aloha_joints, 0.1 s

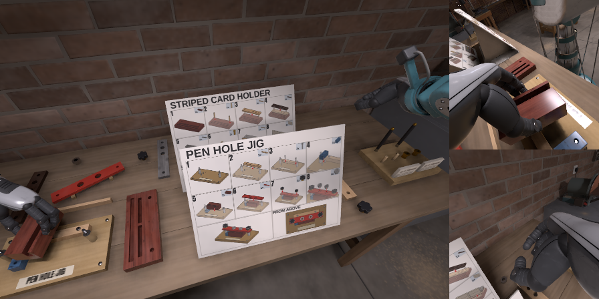R joints 51 63 -32 117 40 -75 105, 562 -331 1174, 54 45 -71, 64 -77 0, 7, tips 17 31 107, 18 63 108, 6 43 74. L joints 27 64 -19 74 104 -106 -79, 330 456 972, -34 -3 -94, -9 100 0, 49, tips 14 -15 124, 20 -79 125, 4 -80 125. Torso joints 382. Base. Head 0 45. Camera 126 0 1441, 71 0 -70, 0 -100 0
[0.479, 1.119, -0.324, 1.284, 1.810, -1.856, -1.386, 0.51, 0.014, -0.015, 0.124, 0.020, -0.079, 0.125, 0.004, -0.080, 0.125, 0.887, 1.092, -0.564, 2.048, 0.695, -1.310, 1.840, 0.08, 0.017, 0.031, 0.107, 0.018, 0.063, 0.108, 0.006, 0.043, 0.074, 0.382, 0.000, 0.000, 0.000, 0.002, 0.781]

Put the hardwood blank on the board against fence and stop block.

[0.610, 1.125, -0.504, 1.268, 1.813, -1.904, -1.511, 0.36, 0.019, -0.058, 0.109, 0.020, -0.049, 0.117, 0.004, -0.062, 0.120, 0.885, 1.093, -0.564, 2.048, 0.696, -1.308, 1.840, 0.08, 0.017, 0.030, 0.107, 0.018, 0.063, 0.108, 0.006, 0.044, 0.074, 0.382, 0.000, 0.000, 0.000, 0.001, 0.781]
